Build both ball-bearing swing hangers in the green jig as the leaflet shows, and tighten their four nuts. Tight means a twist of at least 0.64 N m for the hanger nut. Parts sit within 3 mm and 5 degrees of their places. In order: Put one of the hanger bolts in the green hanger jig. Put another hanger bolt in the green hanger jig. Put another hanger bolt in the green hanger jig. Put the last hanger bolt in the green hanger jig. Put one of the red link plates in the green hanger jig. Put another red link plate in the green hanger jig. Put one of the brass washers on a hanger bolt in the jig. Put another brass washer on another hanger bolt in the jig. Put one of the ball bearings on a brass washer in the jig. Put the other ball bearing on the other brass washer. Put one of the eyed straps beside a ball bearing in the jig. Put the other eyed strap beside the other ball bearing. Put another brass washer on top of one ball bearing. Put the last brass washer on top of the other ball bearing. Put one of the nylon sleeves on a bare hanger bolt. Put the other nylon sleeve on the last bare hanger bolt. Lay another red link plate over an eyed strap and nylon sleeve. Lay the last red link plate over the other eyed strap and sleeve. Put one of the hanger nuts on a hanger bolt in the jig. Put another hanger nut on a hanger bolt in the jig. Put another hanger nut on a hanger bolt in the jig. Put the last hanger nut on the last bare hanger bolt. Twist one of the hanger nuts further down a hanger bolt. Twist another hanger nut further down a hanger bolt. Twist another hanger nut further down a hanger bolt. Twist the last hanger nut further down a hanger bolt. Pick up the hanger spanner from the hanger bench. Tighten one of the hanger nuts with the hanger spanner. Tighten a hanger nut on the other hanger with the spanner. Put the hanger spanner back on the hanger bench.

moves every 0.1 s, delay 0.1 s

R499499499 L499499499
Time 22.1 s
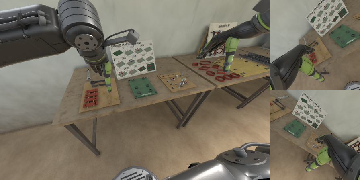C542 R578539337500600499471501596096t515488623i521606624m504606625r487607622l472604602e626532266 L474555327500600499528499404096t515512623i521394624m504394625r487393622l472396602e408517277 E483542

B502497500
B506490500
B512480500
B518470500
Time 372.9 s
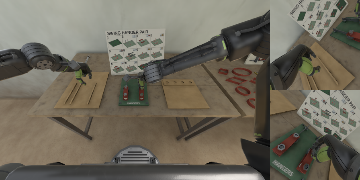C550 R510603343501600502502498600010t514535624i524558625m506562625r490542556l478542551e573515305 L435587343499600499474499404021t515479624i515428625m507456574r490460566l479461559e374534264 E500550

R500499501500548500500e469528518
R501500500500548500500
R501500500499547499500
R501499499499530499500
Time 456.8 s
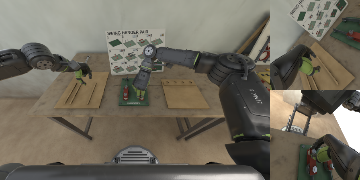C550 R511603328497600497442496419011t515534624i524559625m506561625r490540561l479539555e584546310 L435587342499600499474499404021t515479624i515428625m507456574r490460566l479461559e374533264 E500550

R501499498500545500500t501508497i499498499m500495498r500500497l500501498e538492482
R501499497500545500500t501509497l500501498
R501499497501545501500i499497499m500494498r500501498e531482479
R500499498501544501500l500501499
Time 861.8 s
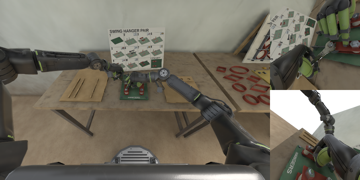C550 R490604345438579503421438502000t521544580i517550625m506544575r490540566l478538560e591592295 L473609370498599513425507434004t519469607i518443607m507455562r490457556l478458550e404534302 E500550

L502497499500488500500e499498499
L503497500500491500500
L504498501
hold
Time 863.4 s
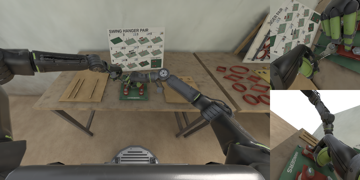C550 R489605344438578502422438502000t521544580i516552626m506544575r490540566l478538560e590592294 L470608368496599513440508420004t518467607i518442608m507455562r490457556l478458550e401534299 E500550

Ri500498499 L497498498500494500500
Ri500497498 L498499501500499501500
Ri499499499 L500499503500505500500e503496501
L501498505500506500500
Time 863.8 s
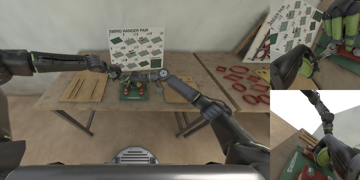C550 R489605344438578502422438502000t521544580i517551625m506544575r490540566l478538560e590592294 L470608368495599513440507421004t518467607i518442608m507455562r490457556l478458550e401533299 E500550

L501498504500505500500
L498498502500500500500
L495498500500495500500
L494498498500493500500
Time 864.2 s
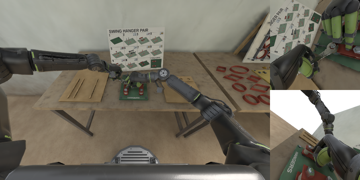C550 R489605344438578502422438502000t521544580i517551625m506544575r490540566l478538560e590592294 L469607368495599513440507421004t519467607i518442608m507455562r490457556l478458550e401532299 E500550

L494499498500494500500
L497499501500499499500
L500499504500504499500
L502499505500506500500
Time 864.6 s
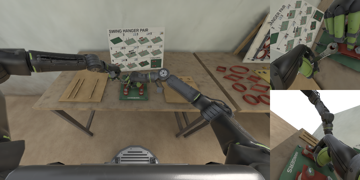C550 R489605344438578502422438502000t521544580i517551625m506544575r490540566l478538560e590592294 L469607369496599513440508421004t518467607i518442608m507455562r490457556l478458550e400533299 E500550

L501499505500505500500
L499498503500501500500
L496498500501496500500
L495498499501495500500
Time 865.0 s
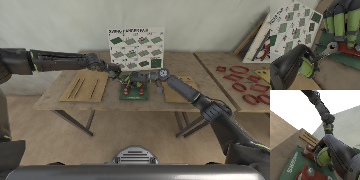C550 R489605344438578502422438502000t521544580i517551625m506544575r490540566l478538560e590592294 L468607369495599513439508421004t519467607i518442608m507455562r490457556l478458550e400533299 E500550

L495499500500495500500e495506498
L497499502499499500500
L498500504499503500500
Ri499499499 L500499505500505500500
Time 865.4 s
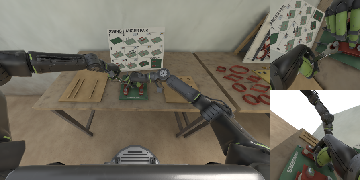C550 R489605344438578502422438502000t521544580i517551625m506544575r490540566l478538560e590592294 L467607370495599513439507421004t518467607i518442608m507455562r490457556l478458550e399534299 E500550

L500499503
L498499499500499500500
L495498497500495500500
L496498497500495500500t504478487i505521484
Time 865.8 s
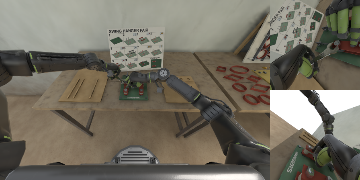C550 R489605344438578502422438502000t521544580i517550625m506544575r490540566l478538560e590592294 L466607370495599513440507420004t518467607i518442608m507455562r490457556l478458550e399534298 E500550

hold
L500499499
hold
hold
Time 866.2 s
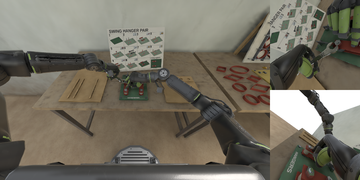C550 R489605344438578502422438502000t521544580i517550625m506544575r490540566l478538560e590592294 L466607370495599513440507420004t518467607i518442608m507455562r490457556l478458550e399534298 E500550

Ri499500500 L498496501
R499508499 L495494500500499500500
R499500499e502495503 L494492493500495500500
R499490499i500498499 L495492483499491500500e493493492
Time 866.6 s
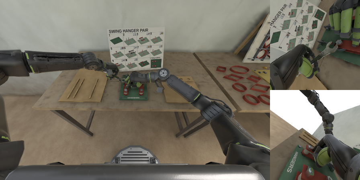C550 R489604344438579502421438502000t521544580i517551625m506544575r490540566l478538560e591591294 L464605369495599512443507418004t519468607i518442607m507455562r490457556l478458550e397533296 E500550

R499482500i500497498 L494495471499484501500e491492490
R500479501 L493497462500478501500e488496489
R501492505i500502501 L493498455500474500500e490500491
R501506510i500502501 L495498453500473500500e496499496
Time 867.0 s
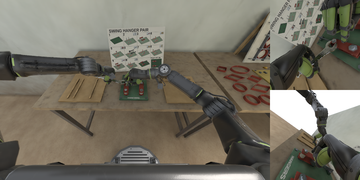C550 R489599345439579502421439502000t521544580i518546624m506544575r490540566l478538560e591588296 L461604354491599509470506405004t520468607i518442607m507455562r490457556l478458550e393532291 E500550

R501508508 L496499456500475500500e502498501
L497500463500479501500e506498505
L499503473500485501500e507499507
L500507483499491501500
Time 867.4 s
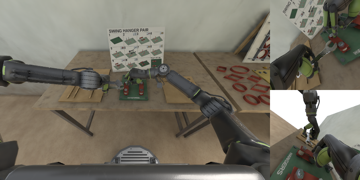C550 R489601347439579502421439502000t521544580i518547624m506544575r490540566l478538560e589588297 L459605338489599508501508400004t520468607i518442607m507455562r490457556l478458550e394531292 E500550

L500505491499496501500
R500500499
hold
L500499499499500500500
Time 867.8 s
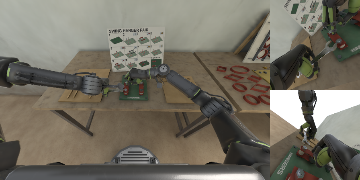C550 R489601347439579502421439502000t521544580i518547624m506544575r490540566l478538560e589589297 L459606336488599506504507400004t520468607i518442607m507455562r490457556l478458550e395532293 E500550

hold
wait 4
R501498499
hold
hold
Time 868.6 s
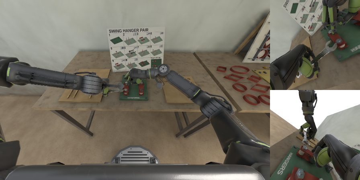C550 R489601347439579502421439502000t521544580i518547624m506544575r490540566l478538560e590588297 L459606336488599506504506400004t520468607i518442607m507455562r490457556l478458550e395532293 E500550

hold
R501505500 L502500499500501503500
R501512500500499500500 L503502499500502506500
R500514500 L504502499500502505500
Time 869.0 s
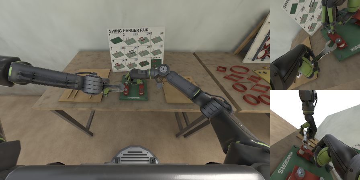C550 R489604348439579501421439501000t521544580i518547624m506544575r490540566l478538560e589590296 L460607336484599506502506400004t520468607i518442607m507455562r490457556l478458550e397531295 E500550

R500512499 L503502500500501503500
R500511499 L502503500
L501504500
Ri500497499 L500503500
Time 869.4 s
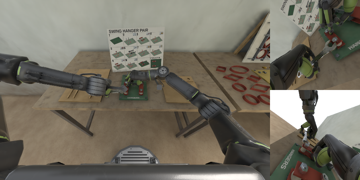C550 R489604348438578501422438501000t521544580i517550625m506544575r490540566l478538560e588591297 L460609336481598506501506400004t520468607i518442607m507455562r490457556l478458550e399532298 E500550

hold
Ri500496499
hold
Ri500496499
Ri500496499
Ri500495498 L500499501
hold
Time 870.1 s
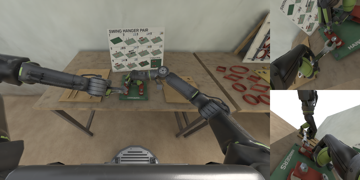C550 R489604348438578501422438501000t521544580i517549625m506544575r490540566l478538560e588591297 L460609336481598506501506400004t520468607i518442607m507455562r490457556l478458550e399532298 E500550

L499499501
Ri500496499
hold
Ri500497499
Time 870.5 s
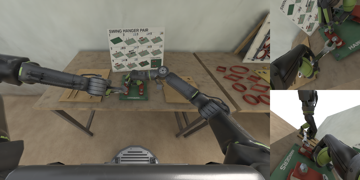C550 R489604348438578501422438501000t521544580i517548625m506544575r490540566l478538560e588591297 L460609337481598506501506400004t520468607i518442607m507455562r490457556l478458550e399532298 E500550

hold
Ri501495498 L500499500500501501500
L500498500499502502500
Ri501494498 L501497501499503503500
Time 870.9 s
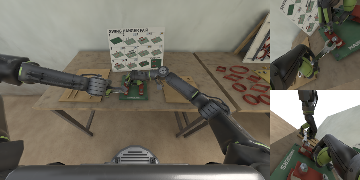C550 R489604348438578501422438501000t521544580i517550625m506544575r490540566l478538560e588591297 L460609337480598506500506400004t520468607i518442607m507455562r490457556l478458550e399532298 E500550

L502498501
L502499500
Ri501493498 L502499498
L502499496499498500500
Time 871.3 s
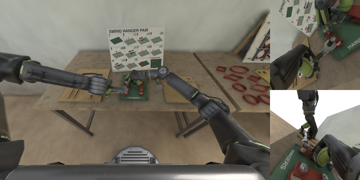C550 R489604348438578501422438501000t521544580i517549625m506544575r490540566l478538560e588591297 L461608337478597506498506400004t520468607i518442607m507455562r490457556l478458550e400532298 E500550

L502499494499494500500
L502499493500492500500
Ri501493497 L503499492500491500500
L503499492500491500500
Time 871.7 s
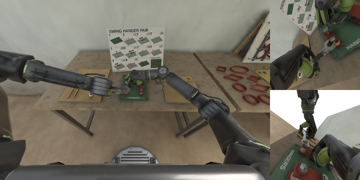C550 R489604348438578501422438501000t521544580i517549625m506544575r490540566l478538560e588591297 L462608334478598503507505400004t520468607i518442607m507455562r490457556l478458550e403532301 E500550

Ri501492497 L503499493500491501500e514499508
L504499494500492501500e512496507
L505499497500495500500
L505499499500496500500
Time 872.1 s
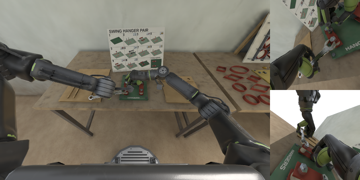C550 R489604348438578501422438501000t521544580i517548625m506544575r490540566l478538560e588591297 L463608331477597501520505402004t520468607i518442607m507455562r490457556l478458550e408531303 E500550

L505499499500495500500
L505499501
L504499504500503500500
L503498505
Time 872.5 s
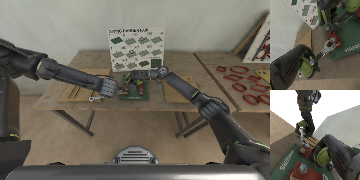C550 R489604348438578501422438501000t521544580i517548624m506544575r490540566l478538560e588591297 L464608331477597500524505403004t519468607i518442607m507455562r490457556l478458550e410531304 E500550

L504498503
hold
hold
L505498502500500500500
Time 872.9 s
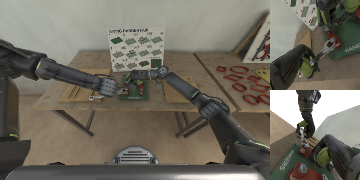C550 R489604349438578502422438501000t521544580i517547624m506544575r490540566l478538560e588591297 L464608332477597500522505402004t519468607i518442607m507455562r490457556l478458550e409531304 E500550

hold
Ri501494498
hold
L503499501
